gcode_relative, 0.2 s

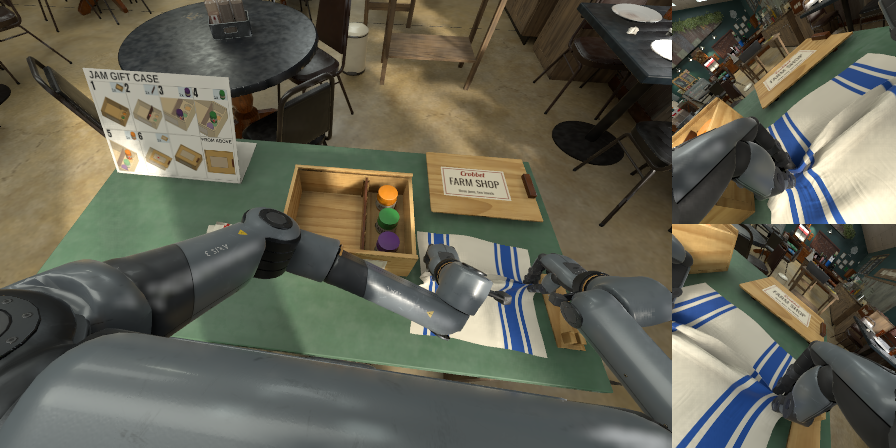R 406 -430 40, -1 0 -100, 100 0 -1, 0, tips 17 33 124, 24 48 124, 6 48 124, -14 42 56. L 410 -211 17, 1 0 -100, -100 1 -1, 0, tips 16 -34 124, 24 -49 125, 6 -48 125, -14 -42 56. Base. Head 8 58. Camera 117 10 666, 53 7 -85, 14 -99 0

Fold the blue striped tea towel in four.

T1 G91 G1 X6.3 Y0.4 Z7.6
T2 G91 G1 X7.0 Y0.8 Z11.9
